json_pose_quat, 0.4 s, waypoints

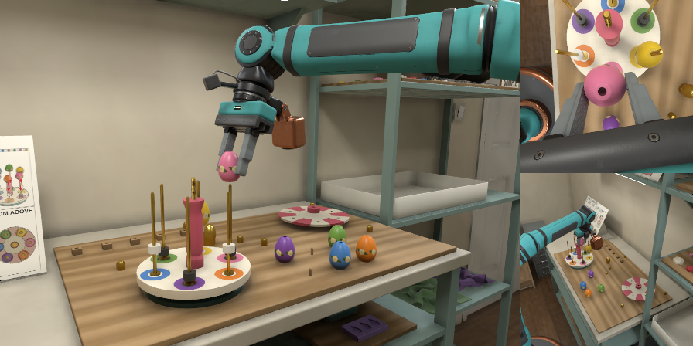R 428 480 219, -18 29 -94, 84 54 0, 41. Base. Camera -261 583 318, 96 -22 -16, -22 -98 1
{"arm": {"position": [0.428, 0.480, 0.219], "rotation": [0.152, -0.470, -0.865, -0.084], "gripper": 0.041}, "base": [0.000, 0.000, 0.000]}

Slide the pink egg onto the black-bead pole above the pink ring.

{"arm": {"position": [0.428, 0.480, 0.150], "gripper": 0.037}}
